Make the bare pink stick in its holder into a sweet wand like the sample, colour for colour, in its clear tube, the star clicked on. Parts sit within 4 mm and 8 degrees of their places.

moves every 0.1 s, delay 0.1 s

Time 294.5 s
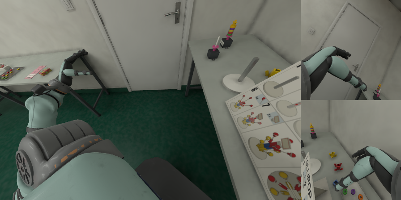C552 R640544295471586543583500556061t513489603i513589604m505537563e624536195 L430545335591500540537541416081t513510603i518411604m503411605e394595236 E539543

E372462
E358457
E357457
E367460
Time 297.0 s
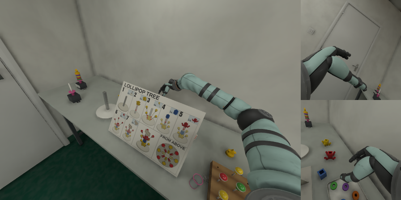C535 R525586389449585492484500599022t513515604i513562605m506537562e598557313 L376551212508500600591541493081t513510603i518411604m503411605e446601134 E476524

R503534496m500500501
R500533493
R498530491m500500501
R497526489
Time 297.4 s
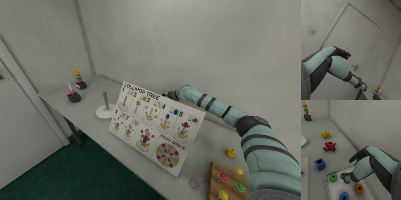C535 R526602387449586491483500599026t513513604i513566605m505537562e600564311 L376551212508500600591541493081t513510603i518411604m503411605e446601134 E476524

R496520489
R496514491
R498507495
hold
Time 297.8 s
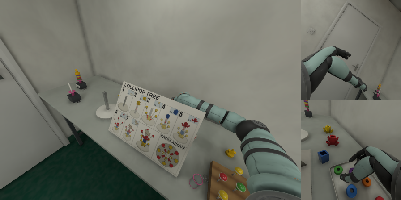C535 R524610383449586492483500599027t513511604i513566605m505537562e601568309 L376551212508500600591541493081t513510603i518411604m503411605e446601134 E476524

hold
R500498499
R499499499t500504500i500497500
R494506500500501500500t500505500i500496500
R490513501500503500500t501517497i501484497m500500498
R488515501500503500500t500502500i500498500m500499500
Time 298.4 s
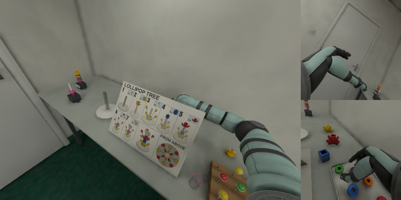C535 R523612383449586492484500599024t513514605i513564605m505537562e600569310 L376551212508500600591541493081t513510603i518411604m503411605e446601134 E476524

R489515500500502500500m500500501
R491513499m500500501
R493511498
R496506498
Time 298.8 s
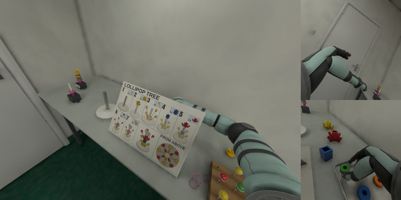C535 R518619384449585493487500599019t513517604i513562605m505536563e596574311 L376551212508500600591541493081t513510603i518411604m503411605e446601134 E476524

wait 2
Rt500499500
Rt500503500i500498500
Rt500509500i500492500
Rt500512500i500488500
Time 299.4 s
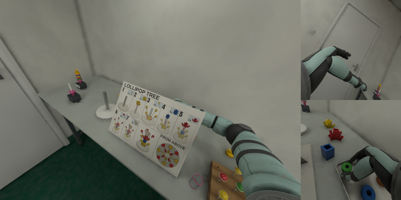C535 R517621383449586493487500599020t513516604i513562605m505536562e595575311 L376551212508500600591541493081t513510603i518411604m503411605e446601134 E476524

Rt500503500i500497500
Rt501505498i501495498m500500498
Rt501510497i502490497m500500497
Rt501511497i501490497
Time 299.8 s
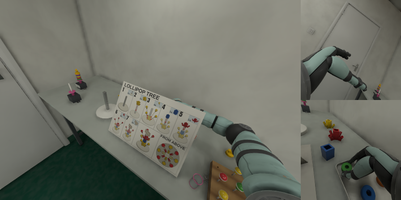C535 R517621384449586493487500599014t513520605i513558606m505537562e595575311 L376551212508500600591541493081t513510603i518411604m503411605e446601134 E476524

Rt501512497i501489497m500500497
Rm500500497
hold
Ri501489497m500500497
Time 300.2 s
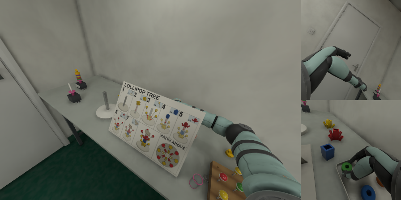C535 R517621383449586493487500599013t513521604i513558605m505537558e595575311 L376551212508500600591541493081t513510603i518411604m503411605e446601134 E476524

hold
hold
R500498500m500500498
hold
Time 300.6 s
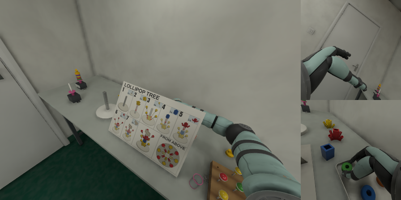C535 R517621384449586493487500599013t513521604i513558605m505537555e595575311 L376551212508500600591541493081t513510603i518411604m503411605e446601134 E476524

hold
Rt500512497m500501499
hold
hold
R501489500
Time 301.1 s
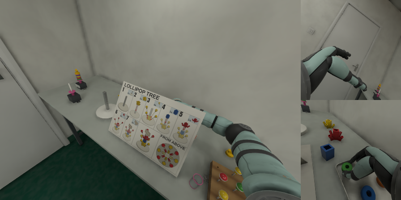C535 R517621384449586493487500599013t513521604i513558605m505537553e595575311 L376551212508500600591541493081t513510603i518411604m503411605e446601134 E476524

R503478502
R509471508
R515465514
R516459517
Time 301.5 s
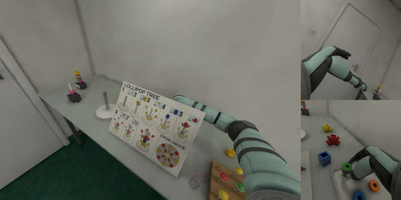C535 R520612387449586493487500599014t512521604i513558605m505538553e596571312 L376551212508500600591541493081t513510603i518411604m503411605e446601134 E476524

R512453516500501500500
R503449510500502500500
R495446504501503500500
R489447499501503500500
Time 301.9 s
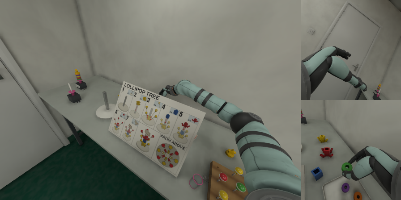C535 R523591393448585494489500599014t512521604i513558605m505538553e595563314 L376551212508500600591541493081t513510603i518411604m503411605e446601134 E476524

R485448497500503500500
R483449495500503500500
R481449494500502500500e485476508
R481449494500502500500
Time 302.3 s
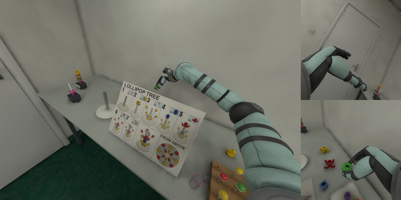C535 R516569391448586497493500600014t512521604i513558605m505538553e591553317 L376551212508500600591541493081t513510603i518411604m503411605e446601134 E476524

R481449494500503500500
R481451493500503500500
R483454494500503500500
R487464495
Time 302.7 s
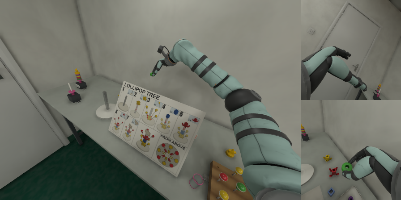C535 R508547389448586498497500600014t512521604i513558605m505538553e583542320 L376550212508500600591541493081t513510603i518411604m503411605e446600133 E476524

R492475496501501500500
R497487498
hold
hold
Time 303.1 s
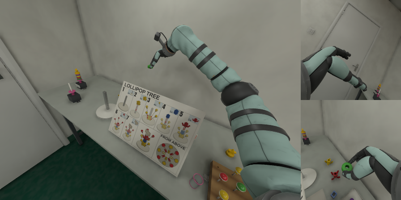C535 R505539388449586500499500600014t512521604i513558605m505538553e577537321 L376551212508500600591541493081t513510603i518411604m503411605e446600134 E476524

hold
hold
R500498498 B501502501
B505507502
B512515504
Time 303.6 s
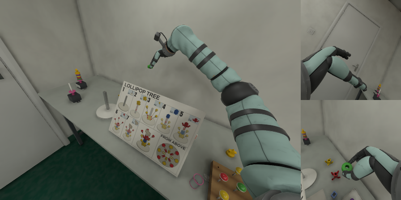C535 R505539388448586500499500600014t512521604i513558605m505538553e577537321 L376550212508500600591541493081t513510603i518411604m503411605e446600134 E476524

B518524507
B523532509
B527538511
B531543513
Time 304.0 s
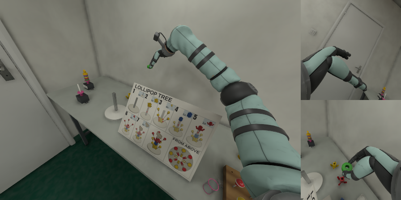C535 R504539388448586500499500600014t512521604i513558605m505538553e579537320 L376550212508500600591541493081t513510603i518411604m503411605e447600133 E476524

B534548514
B537551515
B539553516
B539554516
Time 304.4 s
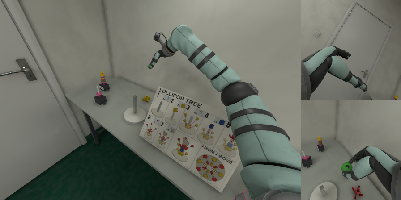C535 R504539388448586500499500600013t512521604i513558605m505538553e581537320 L376550212508500600591541493081t513510603i518411604m503411605e449600133 E476524

B539554515
B537553515
B535550515
B532545513
